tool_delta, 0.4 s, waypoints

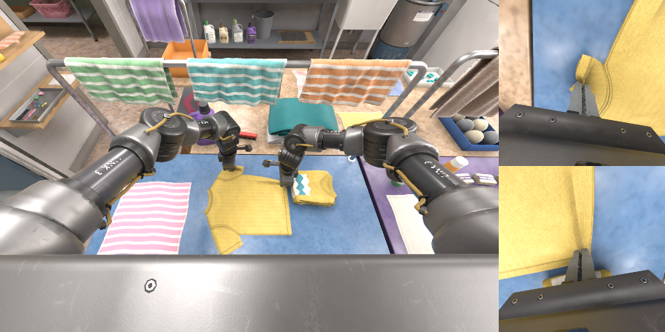R 148 752 381, 0 100 1, 1 -1 100, 3. L -84 752 457, 1 100 1, -1 1 -100, 3. Base. Head 0 58. Camera 1627, 0 85 53, 100 0 0

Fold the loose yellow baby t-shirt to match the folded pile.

R500500495500500500498 L500503484500499500497 B500500500 E500500
